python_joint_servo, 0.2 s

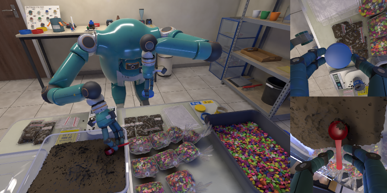R joints 68 51 -24 113 47 -79 -105, 611 -148 80, 53 28 -80, -81 45 -38, 20, tips 0 -19 145, 12 18 146, -12 18 147. L joints 116 48 -62 120 -85 100 76, 406 33 172, 0 0 -100, 92 -38 0, 53, tips 0 36 146, 12 -35 147, -12 -35 146. Torso joints 269. Base. Camera 1019 -131 576, -80 19 -56, 24 97 -1
right.servo_j([1.178, 0.897, -0.428, 1.964, 0.812, -1.377, -1.824])
right.gripper.move(0.020)
right.move_thumb(0.000, -0.019, 0.145)
right.move_index(0.012, 0.018, 0.146)
right.move_middle(-0.012, 0.018, 0.147)
left.servo_j([2.031, 0.831, -1.080, 2.090, -1.489, 1.746, 1.321])
left.gripper.move(0.053)
left.move_thumb(0.000, 0.036, 0.146)
left.move_index(0.012, -0.035, 0.147)
left.move_middle(-0.012, -0.035, 0.146)
torso.move(0.269)
base.move(0.000, 0.000, 0.000)

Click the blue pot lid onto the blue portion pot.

right.servo_j([1.176, 0.896, -0.428, 1.963, 0.810, -1.374, -1.825])
right.move_index(0.012, 0.017, 0.146)
left.gripper.move(0.038)
left.move_thumb(0.000, 0.021, 0.143)
left.move_index(0.012, -0.024, 0.146)
left.move_middle(-0.012, -0.023, 0.144)
